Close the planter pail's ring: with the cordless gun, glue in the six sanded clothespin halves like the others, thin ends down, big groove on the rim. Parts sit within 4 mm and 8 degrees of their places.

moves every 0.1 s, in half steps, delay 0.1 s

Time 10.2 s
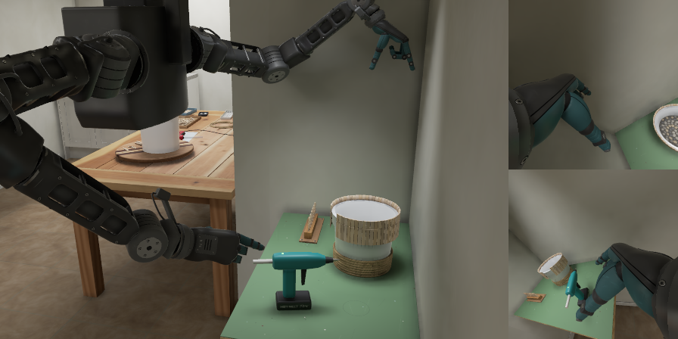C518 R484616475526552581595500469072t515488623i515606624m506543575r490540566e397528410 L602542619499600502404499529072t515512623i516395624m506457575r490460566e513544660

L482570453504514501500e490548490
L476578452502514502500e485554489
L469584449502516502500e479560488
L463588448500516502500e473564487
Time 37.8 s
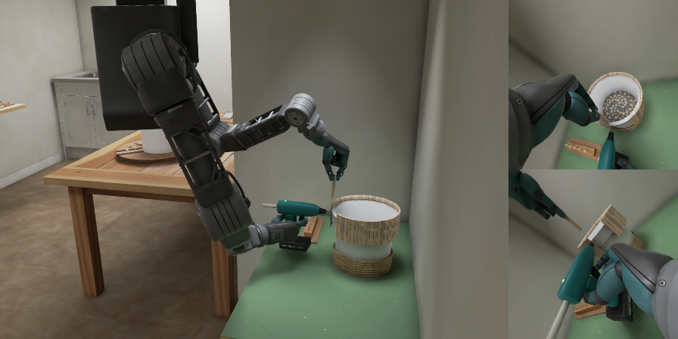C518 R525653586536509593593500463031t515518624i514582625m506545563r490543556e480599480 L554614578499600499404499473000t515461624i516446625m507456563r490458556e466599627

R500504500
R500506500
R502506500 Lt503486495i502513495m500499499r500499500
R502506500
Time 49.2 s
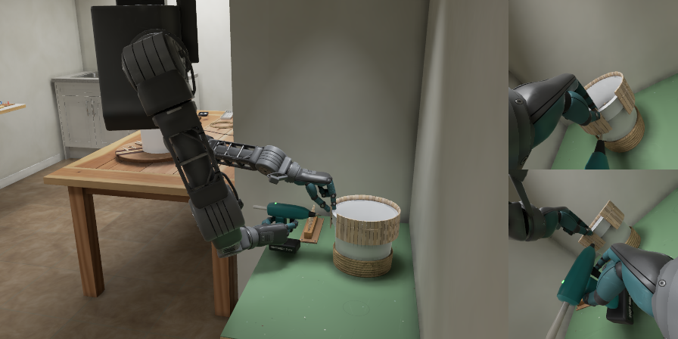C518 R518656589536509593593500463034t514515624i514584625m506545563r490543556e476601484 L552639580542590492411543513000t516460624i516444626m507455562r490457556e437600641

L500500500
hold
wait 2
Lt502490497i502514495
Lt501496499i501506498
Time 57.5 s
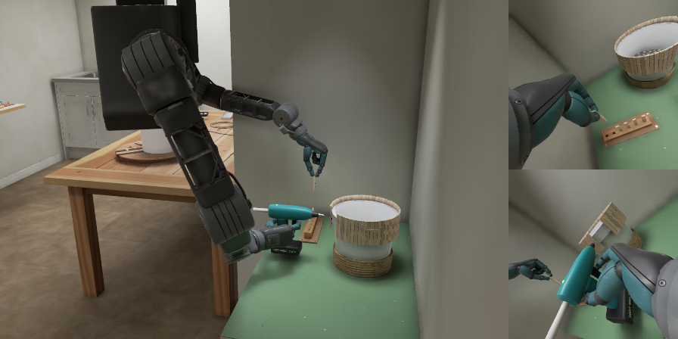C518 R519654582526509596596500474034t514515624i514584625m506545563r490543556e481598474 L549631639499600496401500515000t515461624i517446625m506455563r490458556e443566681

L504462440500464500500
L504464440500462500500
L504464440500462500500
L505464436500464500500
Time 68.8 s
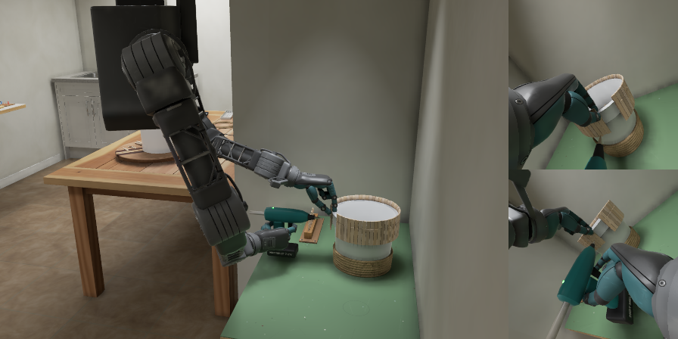C518 R516656582526509596596500474034t514516624i514584625m506545563r490544556e479599475 L553639577546588492411546502000t516463624i517446625m506455563r490457556e448596648

hold
hold
hold
hold
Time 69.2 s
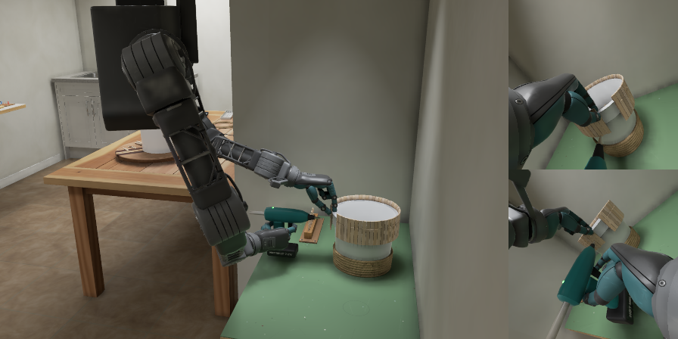C518 R516656582526509596596500474034t514516624i514584625m506545563r490544556e479599475 L553639577546588492411546502000t516463624i517446625m506455563r490457556e448596648

hold
hold
hold
hold
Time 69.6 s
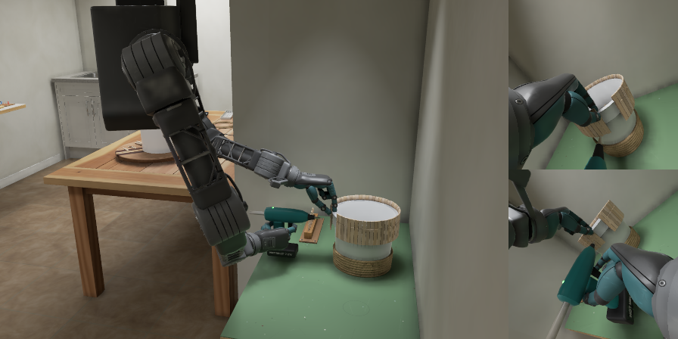C518 R516656582526509596596500474034t514516624i514584625m506545563r490544556e479599475 L553639577546588492411546502000t516463624i517446625m506455563r490457556e448596648

Lt501485495i502513495
hold
hold
hold
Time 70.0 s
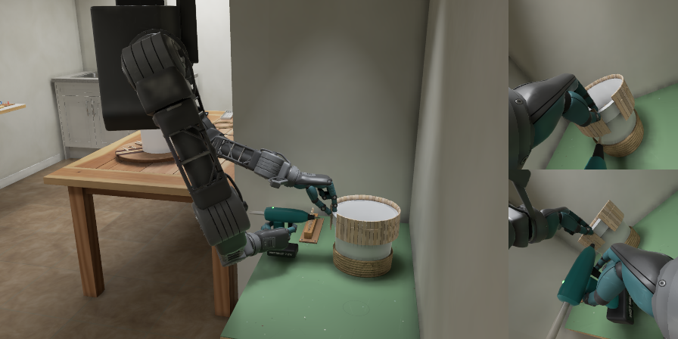C518 R516656582526509596596500474034t514516624i514584625m506545563r490544556e479599475 L553639577546588492411546502000t516463624i517446625m506455563r490457556e448596648

hold
hold
hold
hold
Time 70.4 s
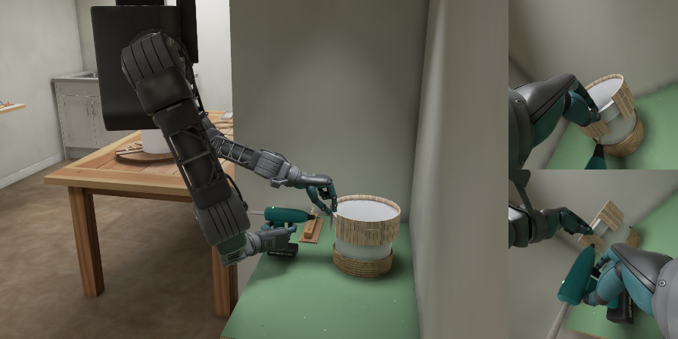C518 R516656582526509596596500474034t514516624i514584625m506545563r490544556e479599475 L553639577546588492412547502000t516463624i517446625m506455563r490457556e448596648

hold
hold
hold
hold
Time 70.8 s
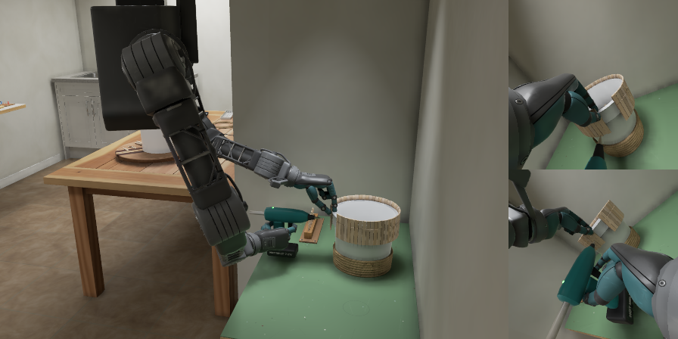C518 R516656582526509596596500474034t514516624i514584625m506545563r490544556e479599475 L553639577546588492412547502000t516463624i517446625m506455563r490457556e448596648

hold
hold
hold
hold
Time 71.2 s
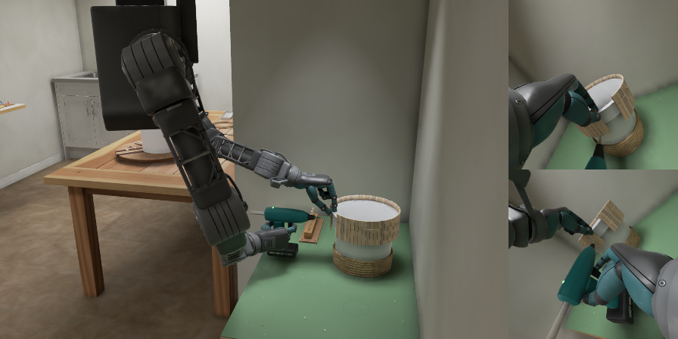C518 R516656582526509596596500474034t514516624i514584625m506545563r490544556e479599475 L553639577546588492412547502000t516463624i517446625m506455563r490457556e448596648

hold
hold
hold
hold
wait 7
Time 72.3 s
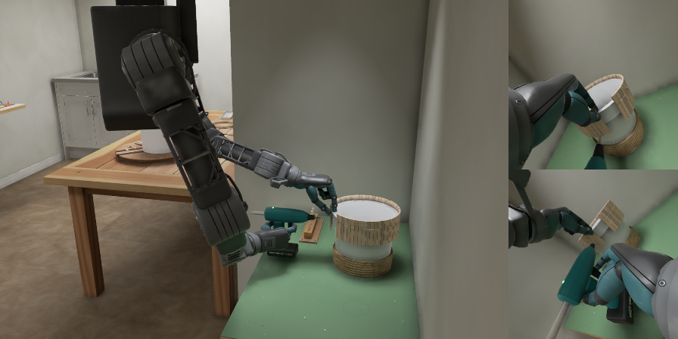C518 R516656582526509596596500474034t514516624i514584625m506545563r490544556e479599475 L553639577546588492412547502000t516463624i517446625m506455563r490457556e448596648

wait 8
L504498501
L500498500
L498498500
L498498500500498500500
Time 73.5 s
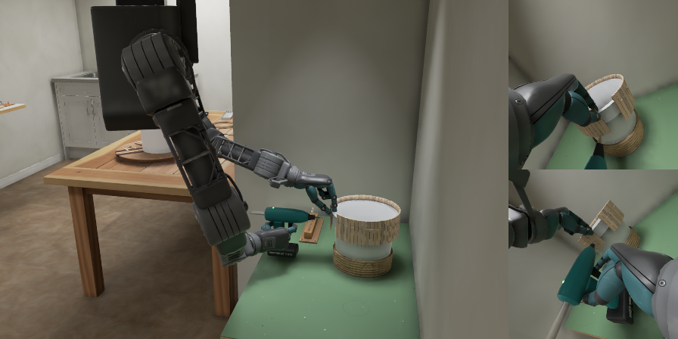C518 R517656582526509596596500474034t514516624i514584625m506545563r490544556e479599475 L553639577546588492412547502000t516462624i517445626m506455563r490457556e447596649

hold
hold
hold
hold
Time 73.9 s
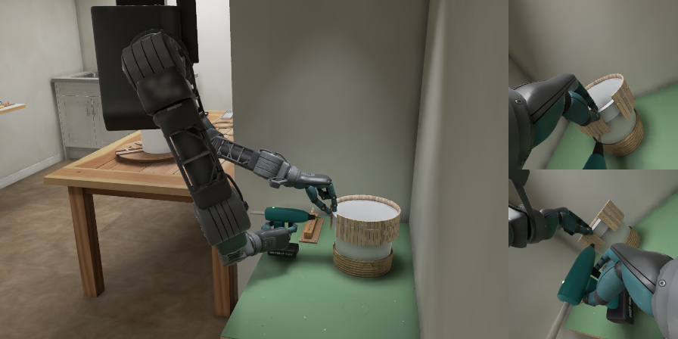C518 R517656582526509596596500474034t514516624i514584625m506545563r490544556e479599475 L552639577546588493411546502000t516461624i517445626m506455563r490457556e447597648

hold
Lt501493498i501508498
Lt500501500i500501500
Lt500502500i500498500
L500498500t500504500i500496499
Lt500503500
hold
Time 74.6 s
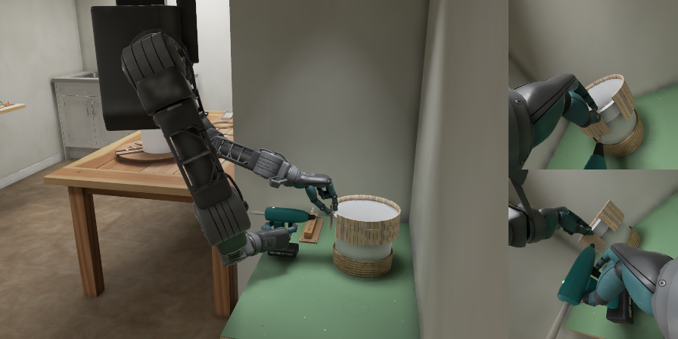C518 R517656582526509596596500474034t514516624i514584625m506545563r490544556e479599475 L552639577546588493412547502001t516464624i517441626m506455562r490457556e447596648

Li499498500m500500502r500501503
Lt500501500i499499500m500500506r500503506
L500492500t500503500i499498500m500501505r500503507
L500476500t499503500i499499500m500503505r500502506
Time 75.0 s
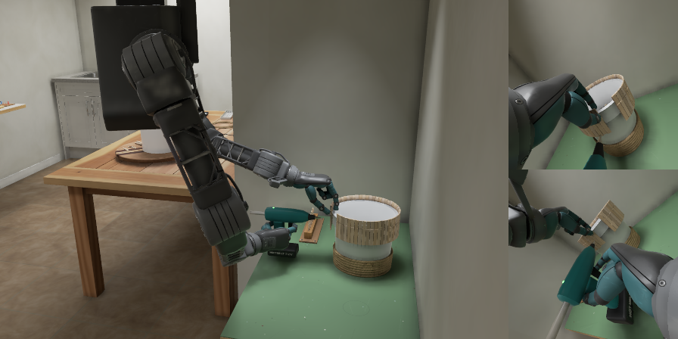C518 R517656582526509596596500474034t514516624i514584625m506545563r490544556e479599475 L552639577546588493412547502004t516466624i516439626m506456566r490459560e447596648

L500462502m500501505r500500504
L501458504m500500505e511488516
R502498498 L500464512503502504500t500503500i499497500
R503496493500498500500 L502474528504506511500m500500502r500500501
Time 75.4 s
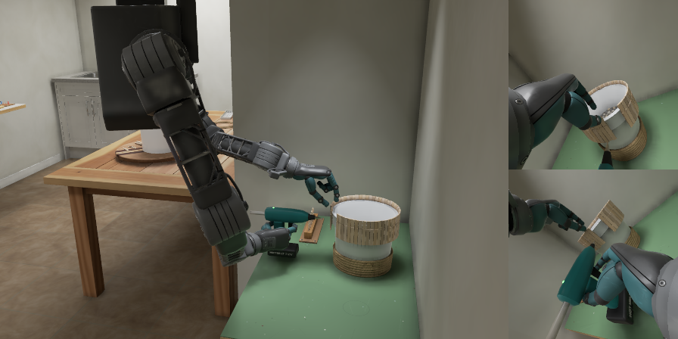C518 R517656582526509596596500474034t514515624i514584625m506545563r490544556e479599475 L552631577546588493411546502006t515469624i516438626m506457572r490459565e448595650

R504494489500494500500 L501486545506510519500m500500502
R504494489500494500500 L502492563507514525500
R504494489500494500500 L502496573508516531500
R502494489500494500500 L502496579509516533500
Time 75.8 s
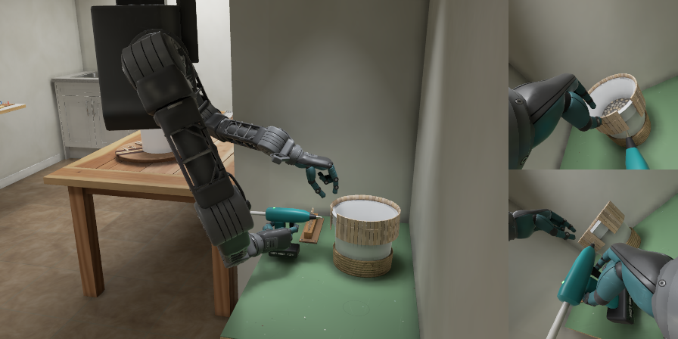C518 R517655580523509597597500477034t514516624i514584625m506545563r490544556e480598473 L552629588532595494406533511010t515471624i515435626m506457574r490460566e452588660

R504494487500494500500 L501496577509516533500
R504494489 L499500578508514531500
R504494491502496500500 L498508580506512527500
R504494489502494500500 L495522578504510522500
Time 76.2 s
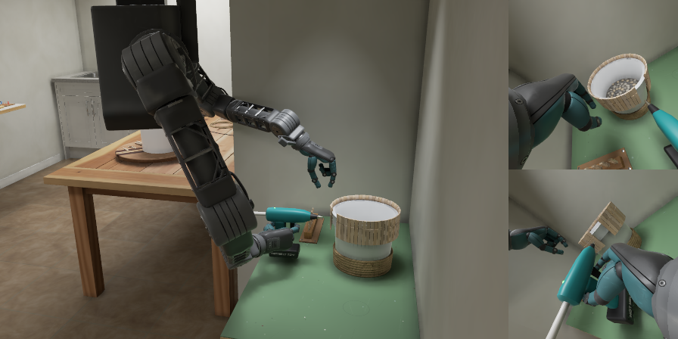C518 R518654578520509598598500480034t514516624i514584625m506545563r490544556e482596469 L551629605509600498403510522010t515471624i515435626m506457575r490460566e457574673

R504494487500494500500 L495538578503508516500
R504494489500494502500 L493554577
R502496491 L489564580
R501498496500498500500 L487568578
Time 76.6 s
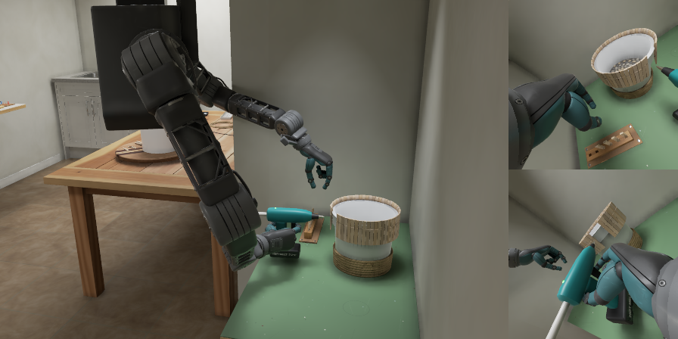C518 R518653576515509598599501484034t514515624i514584625m506545563r490544556e484594467 L549637621500600499404500527010t515471624i515435626m506457575r490460566e455566679

L490564571e488486511
L492556561
L497548544
L497548525
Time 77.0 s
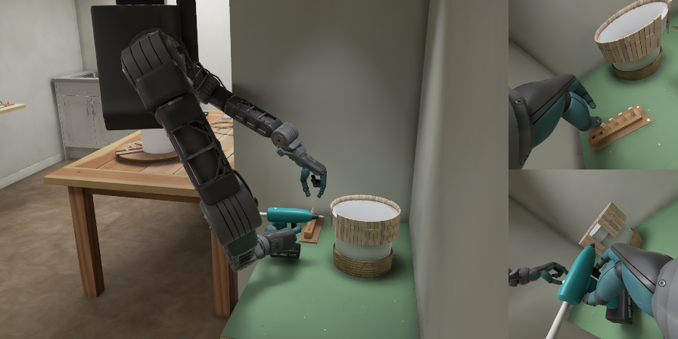C518 R518653575515509598599501485034t514516624i514584625m506545563r490544556e484594466 L547650636500600499404500527010t515471624i515435626m506457575r490460566e452564681

L498542509
L500532502
L500520500
hold
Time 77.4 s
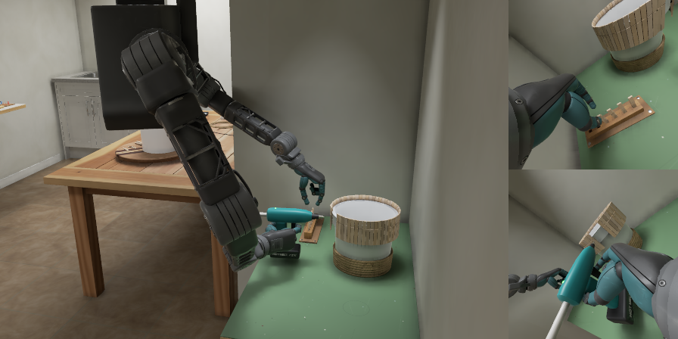C518 R518653575515509598599501485034t514515624i514584625m506545563r490544556e484594466 L547658638500600499404500527010t515471624i515435626m506457575r490460566e452567680

hold
hold
hold
hold
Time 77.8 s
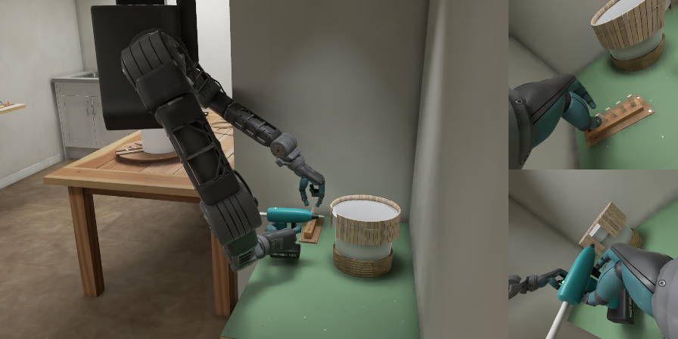C518 R518653575515509598599501485034t514515624i514584625m506545563r490544556e484594466 L547659638500600499404500527010t515471624i515435626m506457575r490460566e452567679

hold
hold
hold
hold
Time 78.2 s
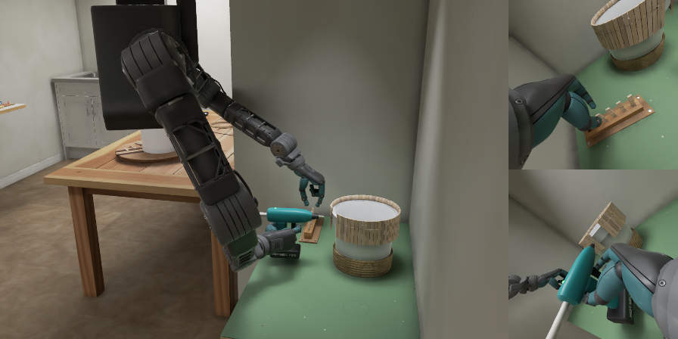C518 R518653575515509598599501485034t514515624i514584625m506545563r490544556e484594466 L547659638500600499404500527010t515471624i515435626m506457575r490460566e452567679

hold
hold
hold
hold
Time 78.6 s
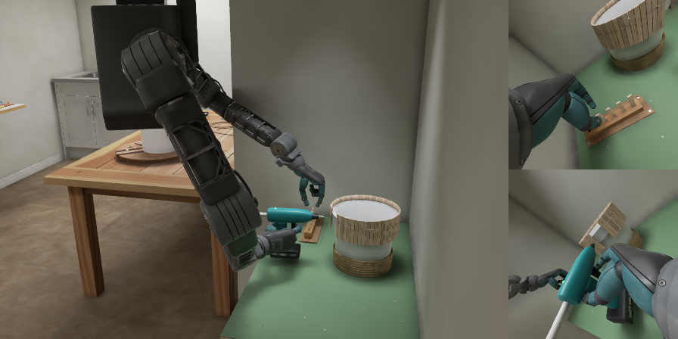C518 R518653575515509598599501485034t514515624i514584625m506545563r490544556e484594466 L547659638500600500404500527010t515471624i515435626m506457575r490460566e452567679

L502514502t500497499i500503499
L504528501t500492498i501508498m500500498r500500498
L502532500t500497500i500503500m500499500r500501500
L502524500t501495499i501505499m500500498r500500499
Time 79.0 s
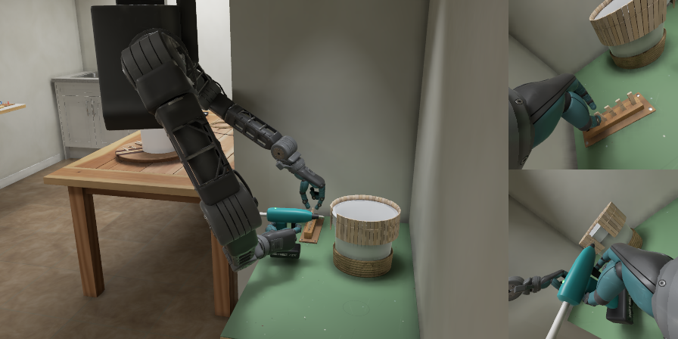C518 R518653575515509598599501485034t514515624i514584625m506545563r490544556e484594466 L547662638500600499404500527003t515467623i516440624m507457574r490460565e453569678

L500514502t501491498i501509497m500500497r500500497
L500506500t500501500i500501500m500500501r500500501
Lt500498500i500502500m499500500r500499500
Lt500495498i501506498m500500497r500499498
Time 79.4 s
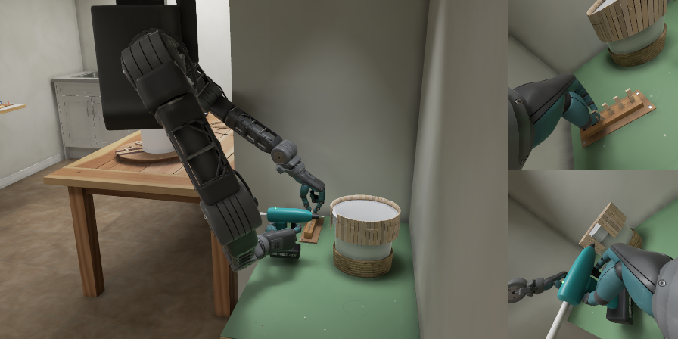C518 R518653575515509598599501485034t514515624i514584625m506545563r490544556e484594466 L547665638500600499404500527000t516464623i516443624m507457573r490460565e453570677

Lt501490497i502510496m500500497r500500497
L502496500m500500497r500500497
L500486500m500500497r500500497
L500476502i501508498
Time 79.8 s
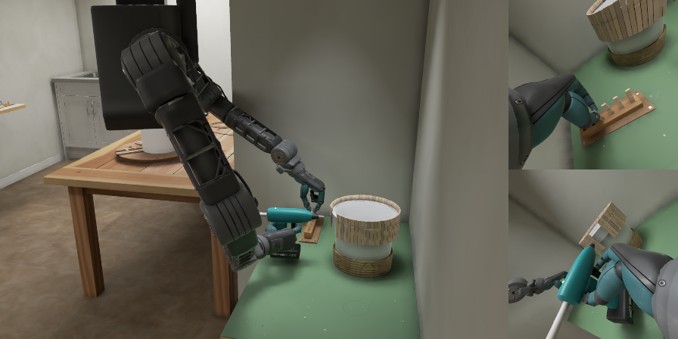C518 R518654575515509598599501485034t514515624i514584625m506545563r490544556e484594466 L547665638500600499404500527000t516462622i517446623m506456570r490459561e453570677

L500470502m500500497r500499497
L502464500t501492497m500500497r500499497
L502452500t501490497i501509497m500500497
L500436500
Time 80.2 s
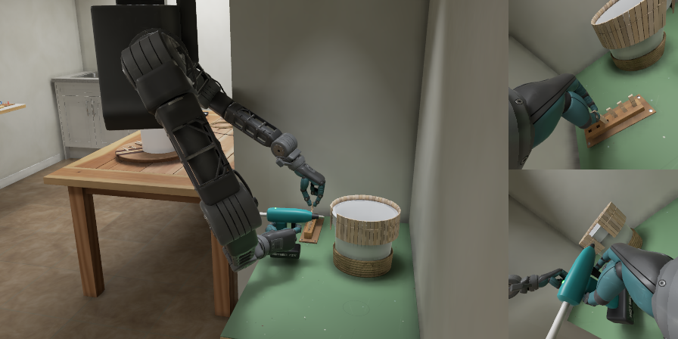C518 R518653575515509598599501485034t514515624i514584625m506545563r490544556e484594466 L547658638500600500404500527000t516462623i517446624m506456566r490458558e452567679

L500418502m500499498r500499498
L502406500500498502500
L502410491500492502500t501490497i502510496
L500424482500484502500
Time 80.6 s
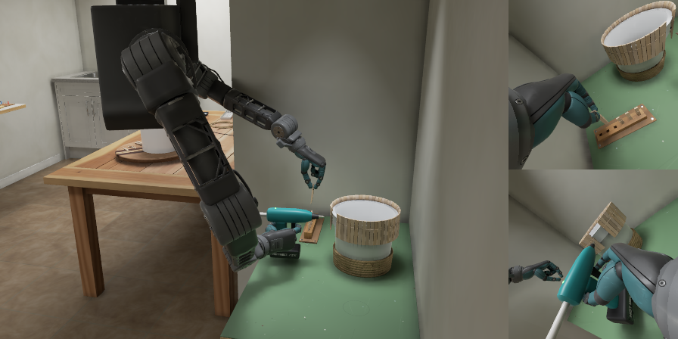C518 R518653575515509598599501485034t514515624i514584625m506545563r490544556e484594466 L547640638500600500403500525000t515462623i516446624m506455563r490457556e450560684

L500444469500476502500
L501458463500468500500
L502466459500464500500
L502468457500462500500e521530482
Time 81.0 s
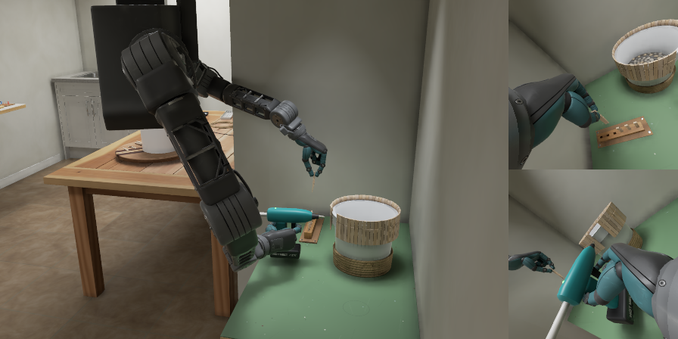C518 R518653575515509598599501485034t514515624i514584625m506545563r490544556e484594466 L547629631500600500400500506000t515462623i517446624m506455563r490457555e450559684

L502468457500462502500
L502468459500462502500
R500498500 L503470456500464500500
L503470456500464500500
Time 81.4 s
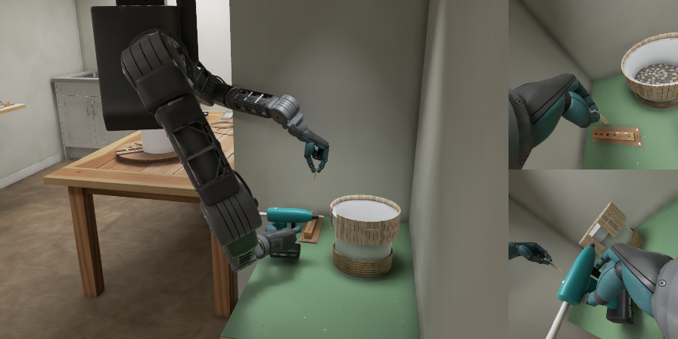C518 R518653575515509598599501485034t514515624i514584625m506545563r490544556e484594466 L547622622499600499402499478000t515462623i517446624m506455563r490457555e455566680

L502472451502466500500
L505474442502470502500
L510480427500478502500
L514486416500486500500
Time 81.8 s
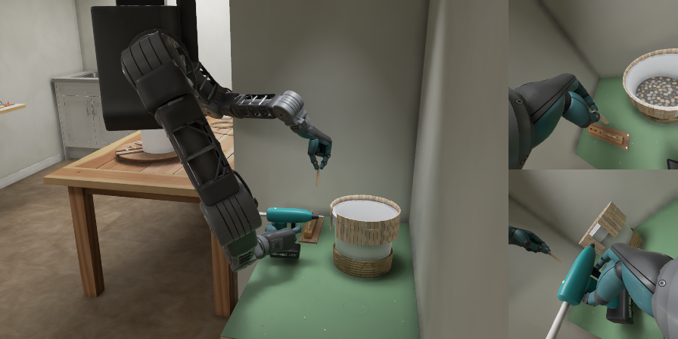C518 R518654575515509598599501485034t514515624i514584625m506545563r490544556e484594466 L548616611500600499410499456000t515462623i517446624m506455563r490457555e463575670

L516492405e558530425
L514496397e560524423
L515496401
L515498411
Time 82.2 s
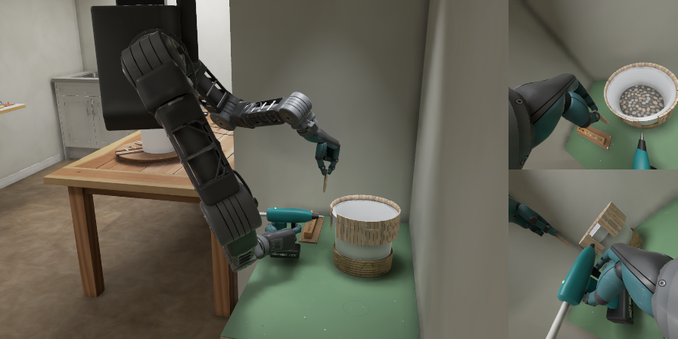C518 R518654575515509598599501485034t514515624i514584625m506545563r490544556e484594466 L551615591500600500412500452000t515462623i517446624m506455563r490457555e475582654

L512498426
L511498441
L508498458
L505498473t502490497i501511496m500500499
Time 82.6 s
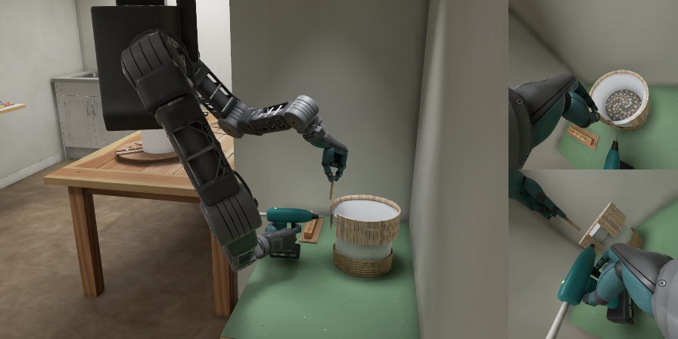C518 R518654575515509598599501485034t514515624i514584625m506545563r490544556e484594466 L554614576500600500412500453000t515462623i517446624m506455563r490457555e482585641

L501500485
hold
Lt502489496
hold
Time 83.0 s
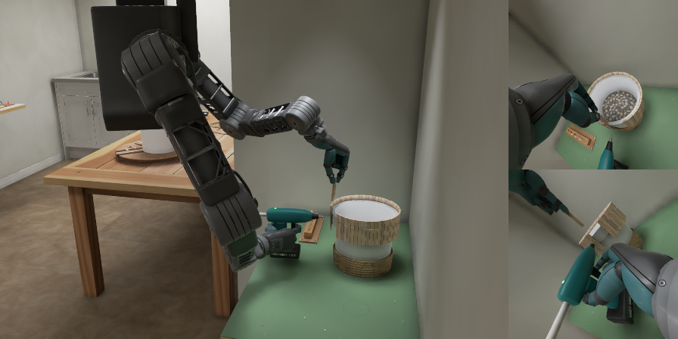C518 R518654575515509598599501485034t514515624i514584625m506545563r490544556e484594466 L554614573500600500412500453000t516462623i516446624m506455562r490457555e484585637

hold
hold
hold
hold
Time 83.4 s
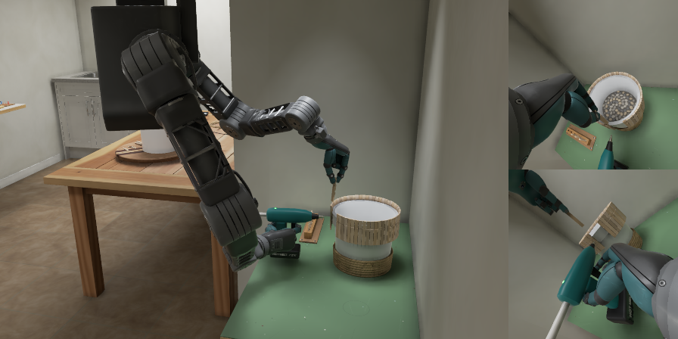C518 R518654575515509598599501485034t514515624i514584625m506545563r490544556e484594466 L554614573500600499412500453000t516462623i516446625m506455562r490457555e484585637

hold
R508498498e509494502
R514496497
R520496498
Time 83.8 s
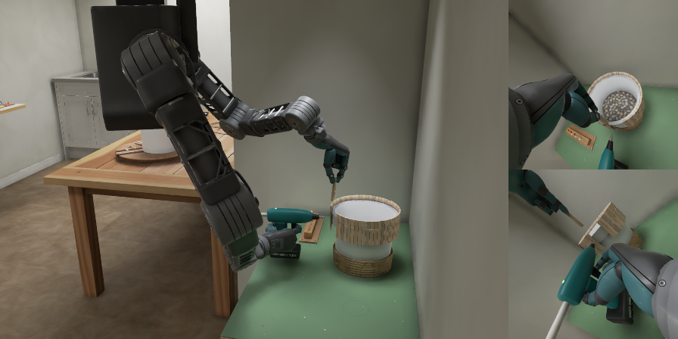C518 R519653575515509598599501485034t514515624i514584625m506545563r490544556e485594466 L554614573500600499412500453000t516462623i516446625m506455562r490457555e484585637

R520496496
R518496496
R516496497
R510498500
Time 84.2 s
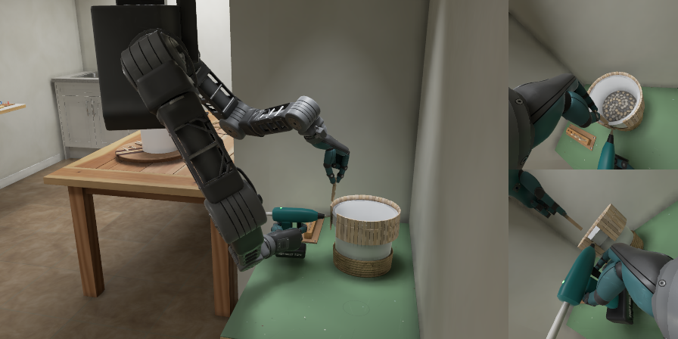C518 R523653574515509598599501485034t514515624i514584625m506545563r490544556e486593466 L554614573500600499412500453000t516462623i516446625m506455562r490457555e484585637

hold
hold
R500498500
Rt504513498i502486499m500500501
